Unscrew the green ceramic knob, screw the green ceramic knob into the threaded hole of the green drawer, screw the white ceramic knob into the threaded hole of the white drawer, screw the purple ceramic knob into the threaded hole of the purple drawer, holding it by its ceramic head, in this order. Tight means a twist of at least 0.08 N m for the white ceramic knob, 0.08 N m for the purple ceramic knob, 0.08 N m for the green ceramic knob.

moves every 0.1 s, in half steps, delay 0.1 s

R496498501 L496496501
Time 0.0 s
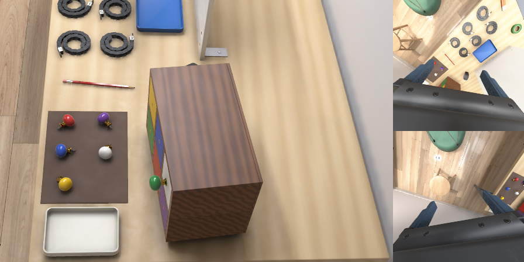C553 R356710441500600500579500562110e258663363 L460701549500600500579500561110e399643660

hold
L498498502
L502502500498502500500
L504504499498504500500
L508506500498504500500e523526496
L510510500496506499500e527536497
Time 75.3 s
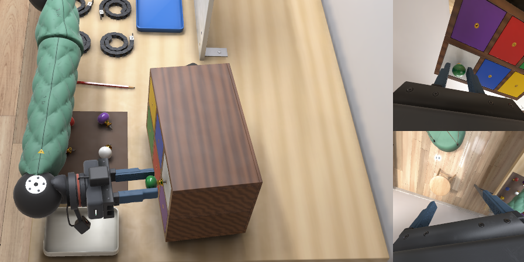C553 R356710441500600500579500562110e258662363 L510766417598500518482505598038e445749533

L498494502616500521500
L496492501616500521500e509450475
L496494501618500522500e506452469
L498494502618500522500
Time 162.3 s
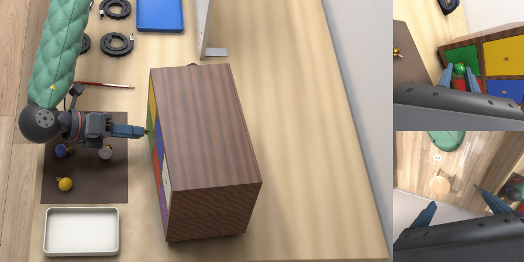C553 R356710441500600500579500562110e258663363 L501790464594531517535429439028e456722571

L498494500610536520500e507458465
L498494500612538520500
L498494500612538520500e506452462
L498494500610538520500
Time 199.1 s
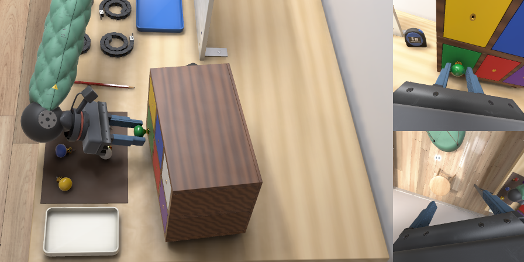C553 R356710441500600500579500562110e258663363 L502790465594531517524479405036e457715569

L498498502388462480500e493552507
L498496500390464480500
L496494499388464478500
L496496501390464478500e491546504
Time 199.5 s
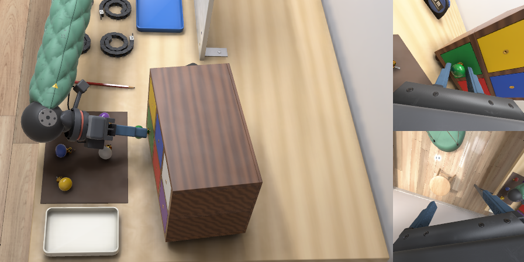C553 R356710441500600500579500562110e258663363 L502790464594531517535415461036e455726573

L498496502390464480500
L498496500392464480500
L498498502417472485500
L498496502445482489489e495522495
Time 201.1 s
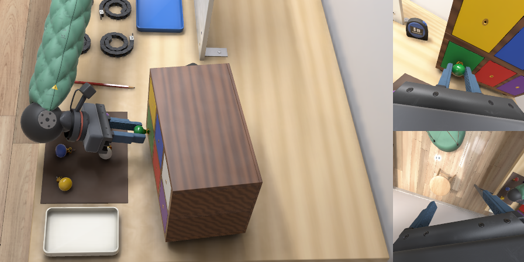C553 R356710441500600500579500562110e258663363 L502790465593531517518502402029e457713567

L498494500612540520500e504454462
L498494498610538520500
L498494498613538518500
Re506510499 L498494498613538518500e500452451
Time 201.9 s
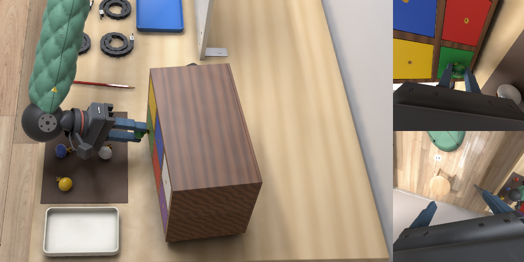C553 R356710441500600500579500562110e258663363 L502790465594531517466593515028e457690552

L496494497522508504508
L496494499439480488500
L497496504394464479500
L499498504388464480500
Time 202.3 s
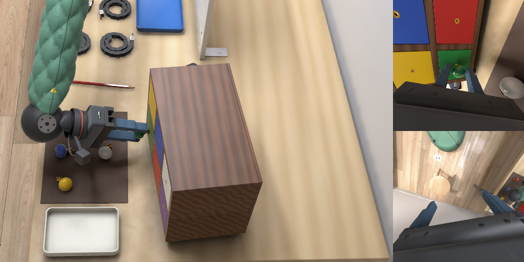C553 R356710441500600500579500562110e258663363 L502790465593531517470595491036e458694555

Re504508499 L498498500388464480500e503560525
L496496499390464478500
L496496499392464478500
L498496502388462480500e498556520
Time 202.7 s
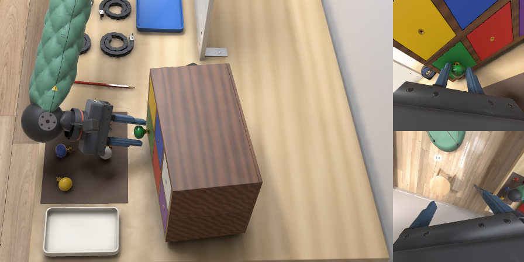C553 R356710441500600500579500562110e258663363 L502790464593531517495559419036e458706563

L498496502386462479500
L498496500386464477500
L498496502388464478500e494552509
L498496502390464480500
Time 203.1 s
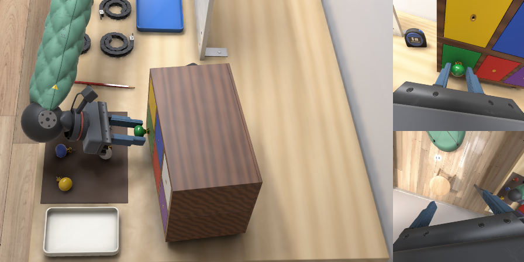C553 R356710441500600500579500562110e258663363 L502790465594531517524480405036e457716569

L496496499388464480500
L496498499388464480500e493548507
L498496500388462480500
L498494500388462480500
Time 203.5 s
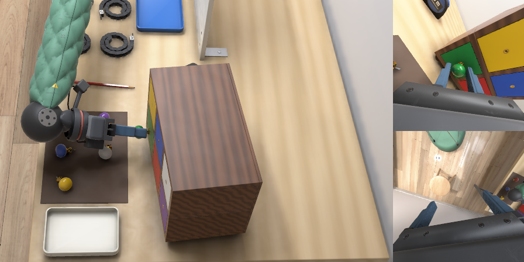C553 R356710441500600500579500562110e258663363 L502790464594531517535415461036e455725573

L498496502390464480500e489548502
L498496502394464479500
L496496501416472483500
L496498501447482489489
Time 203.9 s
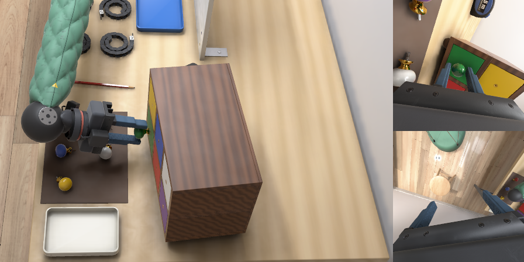C553 R356710441500600500579500562110e258663363 L502790465594531517523410537036e453734576

L498496500488496498500
L498496500531512506500e505486485
L498496500571524512500
L498496500596532517500
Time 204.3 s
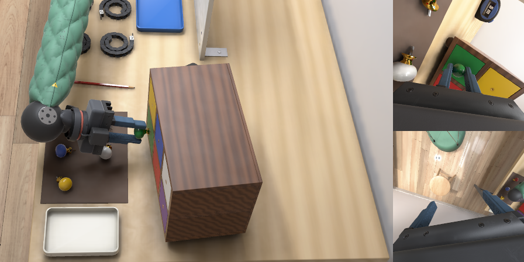C553 R356710441500600500579500562110e258663363 L502790465594531517527406520028e454732575

L498496500608536520500e510464471
L496496499612538520500
L496496499612538520500
L498496500614538521500e509458467
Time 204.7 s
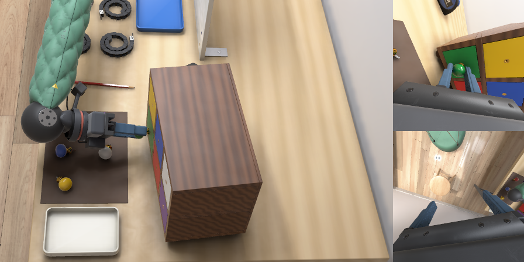C553 R356710441500600500579500562110e258663363 L502790465594531517535428440028e456723572

L498494500612538520500
L498494500613538518500
L498494500611538518500e506462462
L498494500611538518500
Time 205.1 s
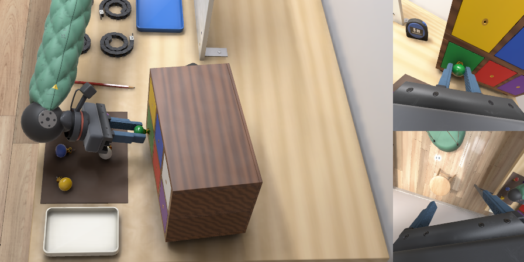C553 R356710441500600500579500562110e258663363 L502790465594531517521492402029e457716569

L498494498610538520500e504454460
L498494498610538520500
L498494498612538520500
Re506508499 L498494498612538520500e500450451
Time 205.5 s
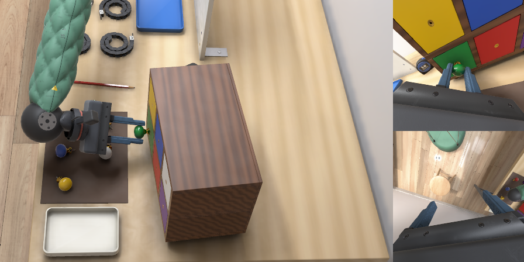C553 R356710441500600500579500562110e258663363 L502790465594531517487575435028e458703561

L498496498610538520500
L498496500612538520500
L498496500612536520500e492444437
L498496500606534519500
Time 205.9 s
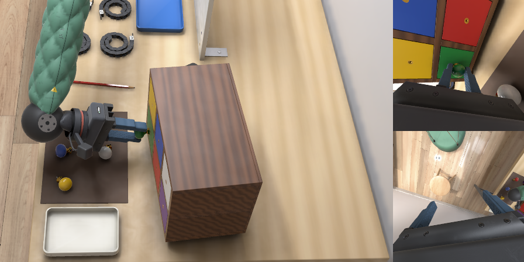C553 R356710441500600500579500562110e258663363 L502790465594531517466593515028e457691552

L498494500567522511500
L498494500
L498494500504502501500
hold
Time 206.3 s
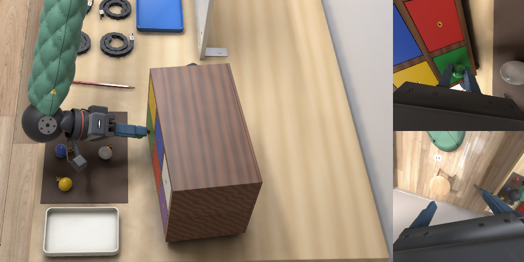C553 R356710441500600500579500562110e258663363 L502790465593532517464582545028e456686548

hold
L498494500453486491508
L498494500408470482500
L498494502386462477500
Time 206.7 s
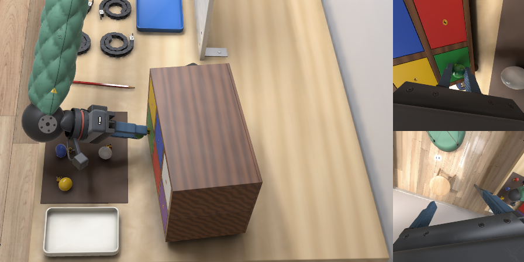C553 R356710441500600500579500562110e258663363 L502790464593531517466593513036e457691553

L498498502386462479500e505566527
L498498502386462479500
L496496499388464480500
L498496502390464478500
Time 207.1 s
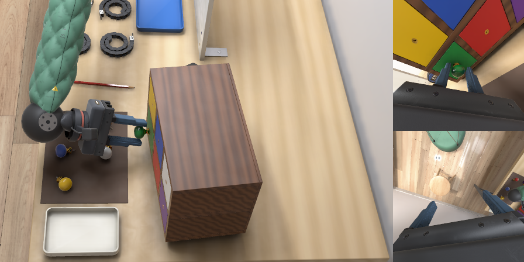C553 R356710441500600500579500562110e258663363 L502790464593532517487573433036e458703562

L498496502388464478500e498552512
L498496502388464478500
L496496497390464480500
L496498501390464480500
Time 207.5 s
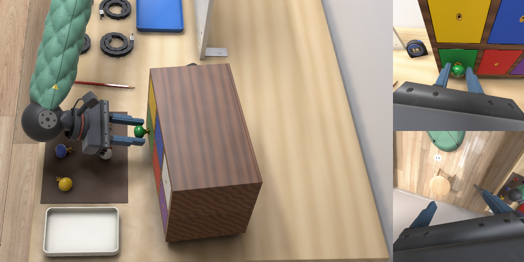C553 R356710441500600500579500562110e258663363 L502790464594531517518500402036e457714568

L498496502388462480500e494550511
L498496500390464480500
L498496500388464480500
L498496502392464480500e491548504
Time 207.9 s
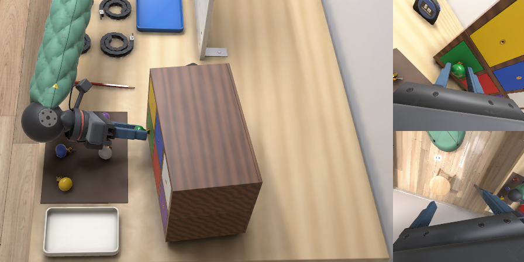C553 R356710441500600500579500562110e258663363 L502790465593531517535426442036e456723573

L496496501390462480500
L496496499386462479500e490546500
L498498500394466479500
L498496500416472483500
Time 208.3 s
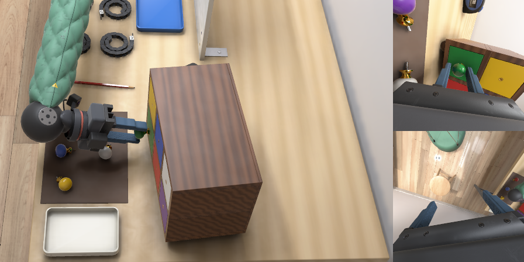C553 R356710441500600500579500562110e258663363 L502790464594531517527407524036e454732576

L498496502447482489489
L498494502488496498500
L498496502532510504500e505488485
L496496499571524512500
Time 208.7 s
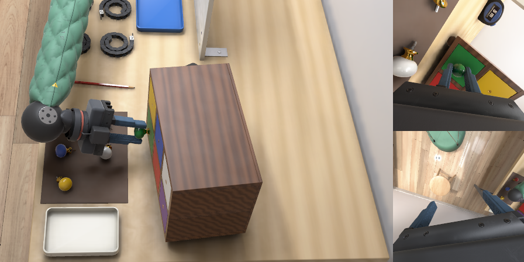C553 R356710441500600500579500562110e258663363 L502790465594531517523410536028e453734576

L496496499598534518500
L496496499612538520500e510464471
L498496500610536520500
L498496500610536520500e509462465
